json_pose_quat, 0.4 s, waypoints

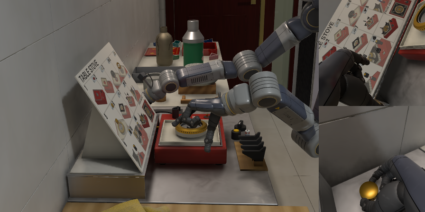R 774 -199 14, 46 45 -77, 71 -71 1, 19, tips 16 23 124, 15 70 125, 6 44 69, -10 40 61, -21 39 55. L 506 255 153, 48 5 -88, -73 59 -36, 72, tips 15 12 123, 15 -106 124, 6 -44 74, -10 -40 66, -21 -39 60. Base. Camera 492 1286 605, 9 -94 -34, -100 -8 -3
{"right": {"position": [0.774, -0.199, 0.014], "rotation": [0.127, -0.868, -0.361, -0.316], "gripper": 0.019, "thumb": [0.016, 0.023, 0.124], "index": [0.015, 0.070, 0.125], "middle": [0.006, 0.044, 0.069], "ring": [-0.010, 0.040, 0.061], "little": [-0.021, 0.039, 0.055]}, "left": {"position": [0.506, 0.255, 0.153], "rotation": [0.230, -0.446, 0.860, -0.090], "gripper": 0.072, "thumb": [0.015, 0.012, 0.123], "index": [0.015, -0.106, 0.124], "middle": [0.006, -0.044, 0.074], "ring": [-0.010, -0.040, 0.066], "little": [-0.021, -0.039, 0.060]}, "base": [0.000, 0.000, 0.000]}

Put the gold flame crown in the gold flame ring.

{"right": {"position": [0.764, -0.200, 0.034], "rotation": [0.120, -0.867, -0.363, -0.318], "gripper": 0.005, "thumb": [0.015, 0.026, 0.123], "index": [0.015, 0.066, 0.124], "middle": [0.006, 0.044, 0.065], "ring": [-0.010, 0.041, 0.058], "little": [-0.021, 0.041, 0.052]}, "left": {"position": [0.507, 0.255, 0.153], "gripper": 0.052, "thumb": [0.015, -0.003, 0.125], "index": [0.015, -0.092, 0.126], "ring": [-0.010, -0.040, 0.067]}}
